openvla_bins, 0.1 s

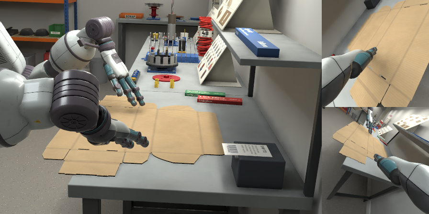R -97 153 922, 12 93 35, 36 -37 86, 34, tips 72 128 91, 37 174 124, 6 189 126. L -189 -45 1623, -22 86 45, -83 -41 38, 33, tips 72 -128 92, 37 -174 124, 6 -189 126. Base. Camera 1221, 4 -96 -29

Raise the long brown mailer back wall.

135 131 133 131 124 127 72 128 128 128 128 128 128 128 128 128 113 134 117 128 137 124 72 128 128 128 128 126 126 128 128 128 128 128 128
